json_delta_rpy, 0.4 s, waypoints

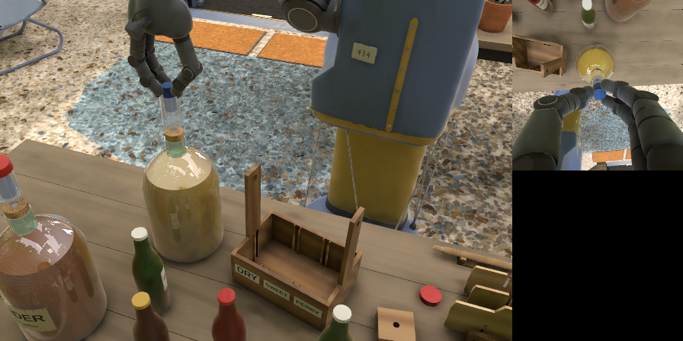R 676 -294 1143, -6 -6 -100, 0 -100 6, 10, tips 0 -17 176, 15 14 177, -15 17 178. Base. Camera 1275 169 1560, -69 -33 -65, -43 90 0

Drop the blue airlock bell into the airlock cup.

{"arm": {"position": {"x": 0.3, "y": -0.2, "z": -0.3}, "rotation": {"roll": 0.0, "pitch": -0.1, "yaw": 0.0}, "grip": 0.08, "thumb": {"thumb_x": 0.0, "thumb_y": -1.7, "thumb_z": 0.1}, "index": {"index_x": 0.0, "index_y": 1.8, "index_z": 0.3}, "middle": {"middle_x": 0.0, "middle_y": 1.8, "middle_z": 0.3}}}
